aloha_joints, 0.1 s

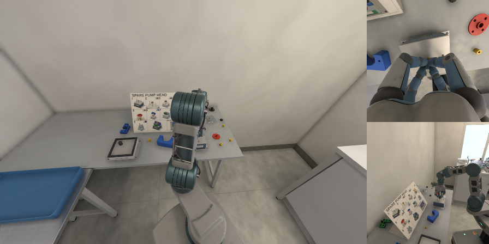R joints -4 48 8 114 0 58 126, 467 -221 958, 0 0 -100, -99 -17 0, 8, tips 0 -14 155, 12 0 155, 0 13 155, -14 0 155. Torso joints 575. Base. Head -28 41. Camera 14 123 1555, 66 -36 -66, -48 -88 0
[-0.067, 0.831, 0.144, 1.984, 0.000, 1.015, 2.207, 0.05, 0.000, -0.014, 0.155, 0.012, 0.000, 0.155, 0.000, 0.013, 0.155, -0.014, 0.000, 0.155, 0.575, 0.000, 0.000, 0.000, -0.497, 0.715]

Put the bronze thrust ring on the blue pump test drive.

[-0.068, 0.832, 0.153, 1.991, 0.000, 0.999, 2.207, 0.00, 0.000, -0.005, 0.150, -0.002, 0.000, 0.146, 0.000, -0.002, 0.146, 0.001, 0.000, 0.147, 0.575, 0.000, 0.000, 0.000, -0.497, 0.715]
